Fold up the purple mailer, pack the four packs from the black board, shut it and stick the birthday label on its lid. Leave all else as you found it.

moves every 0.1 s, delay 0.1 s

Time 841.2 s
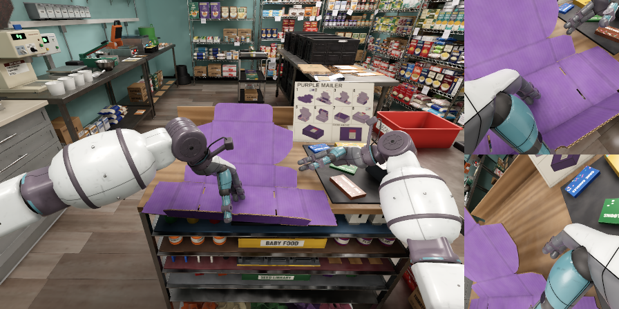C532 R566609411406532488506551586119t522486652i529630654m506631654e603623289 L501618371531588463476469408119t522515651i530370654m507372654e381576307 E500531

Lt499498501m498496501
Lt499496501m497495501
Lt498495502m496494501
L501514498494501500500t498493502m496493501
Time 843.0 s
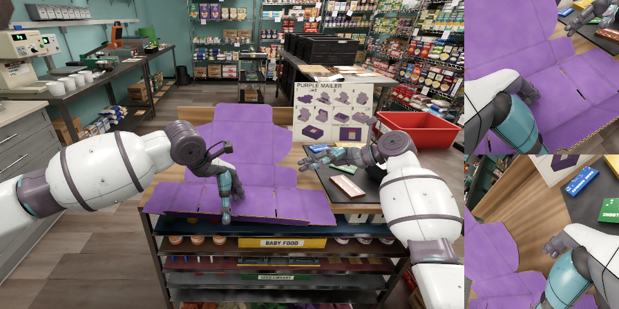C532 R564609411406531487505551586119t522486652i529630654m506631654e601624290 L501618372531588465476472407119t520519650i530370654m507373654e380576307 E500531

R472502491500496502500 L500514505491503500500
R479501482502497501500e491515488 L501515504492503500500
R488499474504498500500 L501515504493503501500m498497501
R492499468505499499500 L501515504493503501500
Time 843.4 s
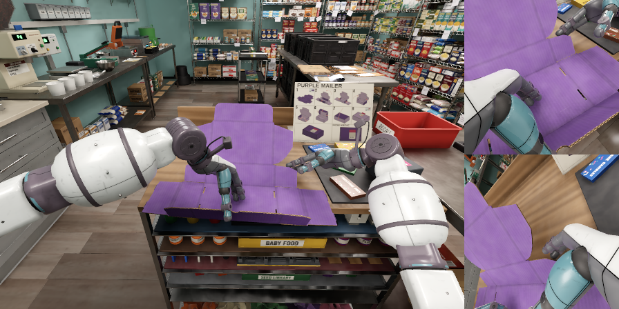C532 R553609404406530483500549587119t522486652i530630654m506631654e598630285 L501618373530587460472467410119t524516651i530374655m507378654e383575308 E500531

R494500466505499499500 L501515504493503501500
R492499467504499500500 L501515504493503501500
R486500470503499500500 L501516504493504501500
R479500475502499500500 L500516504494504501500t497490503i500501501
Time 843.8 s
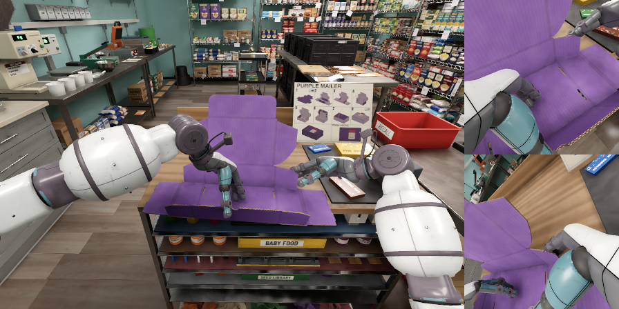C532 R550607389407533486501542591119t522486652i530631653m506631654e599639272 L501618375527585455470463412116t525515652i530374655m507382654e386575311 E500531

R472501482501499500500m500499500 L500515504494504501500t497489503i500502501m499491502
R467501492i501497501 L500516504493504501500
R466502505500498501500 L500516505493505501500
R478503508500499500500 L500516504
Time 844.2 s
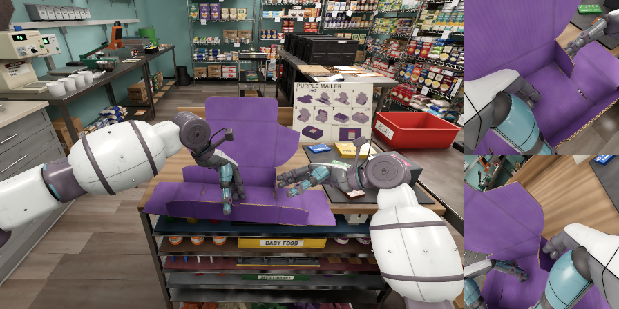C532 R537607382407534486501540592119t522486652i530630653m506630654e594643270 L501618377524583450467459415109t526511653i530376655m507387654e390574313 E500531

R509503496499500497500e505500496 L500516502496503500500
R534502482500501494500e522500484
R542502476502503490500 Lt495496501i500498500m498483501
R534503478505504488500i500501500
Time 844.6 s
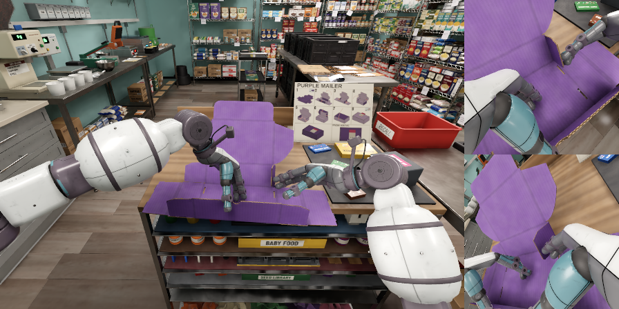C532 R543608378409540488505539592119t522486652i530629654m506630654e601642264 L501618378522582448465457417106t527509654i530376655m508390654e391574314 E500531

R518506486509504489500 L500515499497501500500
R507510494513504490500
R503512497515504491500
R504512497515505491500
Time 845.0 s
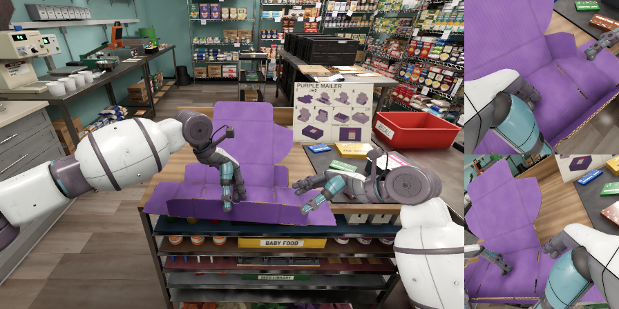C532 R551610372417556502517522596119t522486652i530630654m506630654e606645253 L501618378522583448465457417107t526510653i530376655m508390654e391574314 E500531

R504512497515505492500
R505511504513507494500
R506510518507510497500
R507508530502512500500
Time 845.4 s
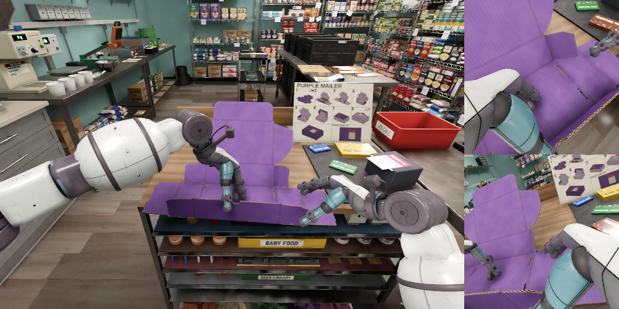C532 R553615373424562521527500596119t522486652i530630654m506630654e603650244 L501618378522583448465457417107t526510653i530376655m507390654e391574314 E500531

R507507534500514501500
R504507531499515500500
R499506525499516500500
R492502519500515500500t499502501
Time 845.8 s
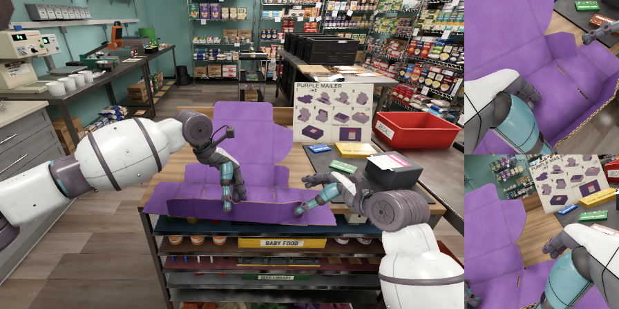C532 R556617386430562536546500589119t522484651i530630654m506630654e593652250 L501618378522583448465457417106t526509653i530376655m507390654e391574314 E500531

R483500513500512500500
R475497507500509499500t500503501
R468495501
R465496495e492501503
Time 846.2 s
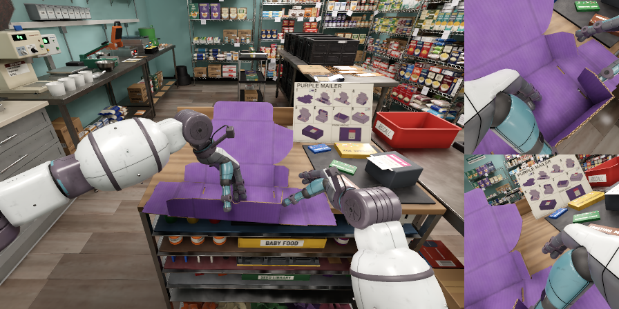C532 R548615389437561547559499581119t519487652i530630654m506630654e581655253 L501618378522583448465457417106t526510653i530376655m507390654e391574314 E500531

R466499489t503500500e502501497
R481502488t503499500e502503492
R511503496501501500500t502498499e510501490
R536502502503502499500t501497499
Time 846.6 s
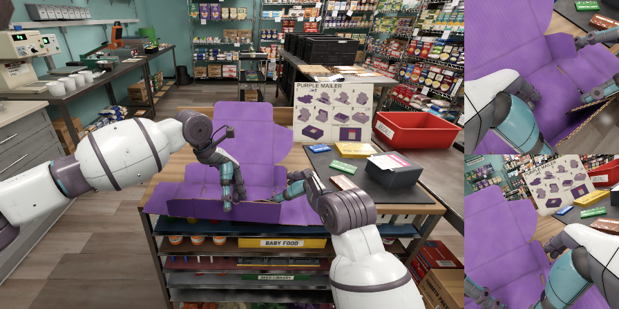C532 R538614385437562548560499580119t523489653i530630654m506630654e583655250 L501618378522583448465457417107t526510653i530376655m508390654e391574314 E500531

R546501497506504498500t500497498
R543500489510506496500t499497499 L500515499
R536500480512507495500t498499500
R532501475513509494500
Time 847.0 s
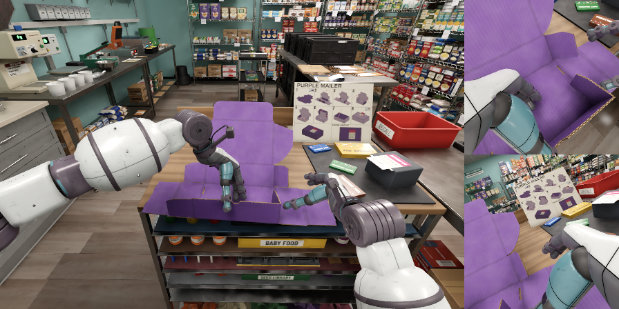C532 R556614381444558559565487575119t522486651i530630654m506630654e590657237 L501618378522583448465457417107t526510653i530376655m507390654e390574314 E500531

R529503472514509494500
R526507472515509494500
R523514474515510494500e475510441
R518522477514510494500e474506443
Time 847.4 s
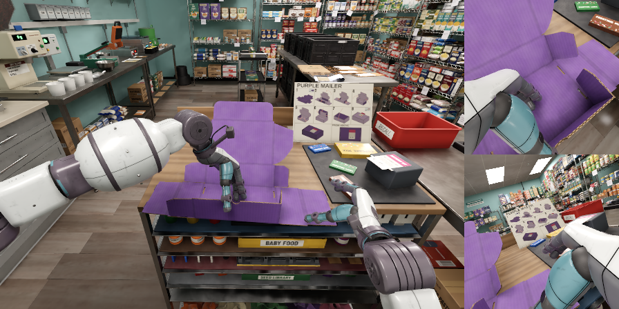C532 R569614369458548577571466561119t521486652i530630654m506630654e584661212 L501618378522583448465457417107t526510653i530376655m507390654e390574314 E500531

R515530481514509494500e468504447
R510531491513507495500e464503463
R505523509507504498500e476504493
R502511524e491503518
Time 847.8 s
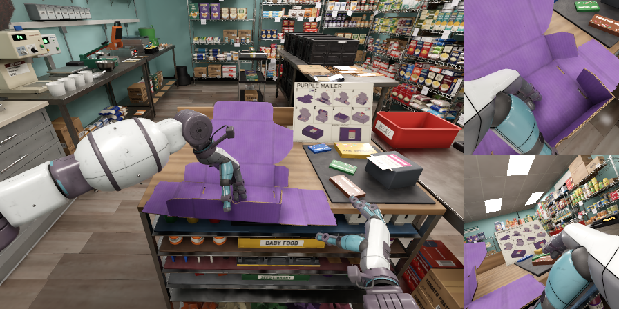C532 R576624363470536589574450545119t521486652i530630654m506630654e573662198 L501618378522583448465457417107t526510653i530376655m507389654e391574314 E500531

R502504530e499503527
R502497525e504501525
R501485513e515498518
R500474506499499501500e529495514
